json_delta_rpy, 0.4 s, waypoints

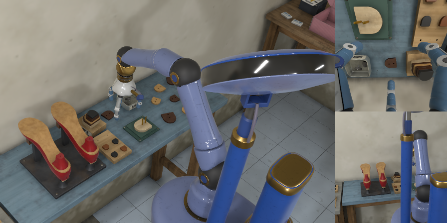R 567 -70 109, 2 0 -100, 53 85 1, 113, tips 0 -66 147, 55 31 147, -56 33 147. Base. Camera -392 917 1373, 44 -59 -68, -73 -67 12

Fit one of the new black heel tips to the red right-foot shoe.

{"arm": {"position": {"x": -29.1, "y": 41.4, "z": -14.4}, "rotation": {"roll": -0.1, "pitch": -1.0, "yaw": 0.1}, "grip": 0.58, "thumb": {"thumb_x": 0.0, "thumb_y": 10.9, "thumb_z": 0.0}, "index": {"index_x": -16.1, "index_y": -9.6, "index_z": -1.0}, "middle": {"middle_x": 16.5, "middle_y": -9.8, "middle_z": -0.1}}, "base": {"forward": 0.0, "left": 0.1, "turn_left": 0.0}}
